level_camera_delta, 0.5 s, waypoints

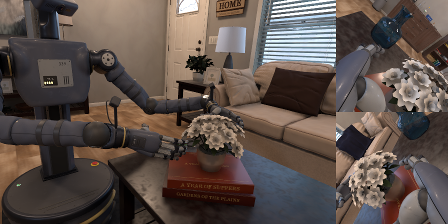R 4 259 644, 53 17 83, 82 13 -55, 96, tips 15 -36 106, 21 130 107, 4 131 108, -13 131 104, -30 124 85. L 228 267 823, -40 19 -90, -92 -9 39, 96, tips 15 36 106, 21 -130 107, 4 -130 108, -13 -130 104, -31 -124 85. Camera 484, 1 27 96, 100 -4 0

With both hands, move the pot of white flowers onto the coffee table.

R499587500t500500500m500500500l499501498 L500587500t500500501i500500500m500501501r500500500l499499498
